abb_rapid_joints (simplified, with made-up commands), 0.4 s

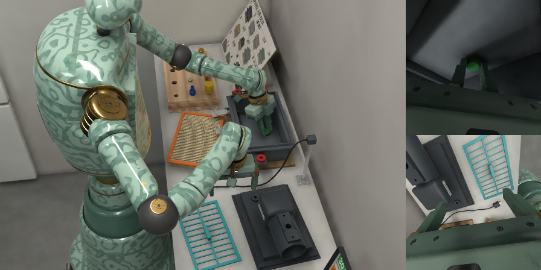R joints 70 68 -67 122 119 -115 -2, 387 -309 220, 1 0 -100, -100 -5 -1, 110. L joints 45 14 -43 73 66 -89 11, 562 91 44, 24 -27 -93, 75 66 1, 26. Torso joints 363. Base. Camera 245 -1230 1397, 5 70 -72, 100 -7 -1
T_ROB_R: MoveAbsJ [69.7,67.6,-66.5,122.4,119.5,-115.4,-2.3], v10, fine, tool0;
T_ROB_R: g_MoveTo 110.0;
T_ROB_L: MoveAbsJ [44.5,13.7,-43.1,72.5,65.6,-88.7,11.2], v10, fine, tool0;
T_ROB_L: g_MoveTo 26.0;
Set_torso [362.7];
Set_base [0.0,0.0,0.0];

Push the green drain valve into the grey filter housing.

T_ROB_R: MoveAbsJ [70.0,67.5,-66.5,122.2,119.8,-115.7,-2.2], v10, fine, tool0;
T_ROB_L: MoveAbsJ [44.6,13.4,-43.5,71.6,65.6,-89.1,11.3], v20, fine, tool0;
T_ROB_L: g_MoveTo 15.9;
Set_torso [361.4];
Set_base [0.1,-0.1,0.0];
